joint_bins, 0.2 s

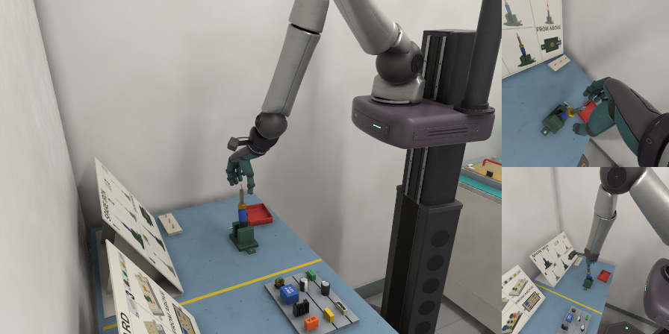R joints -23 55 -18 113 100 -22 -26, 491 -52 198, 0 0 -100, 45 -89 1, 63, tips 15 8 125, 21 85 125, 4 86 125, -13 86 122, -28 89 109. Torso joints 915. Base. Camera 660 913 660, -19 -90 -38, -98 21 -3

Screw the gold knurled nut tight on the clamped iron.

115 113 120 142 108 126 140 168 128 128 128 128 128 128 128 128 128 128 128 128 128 128 128 128 128 128 128
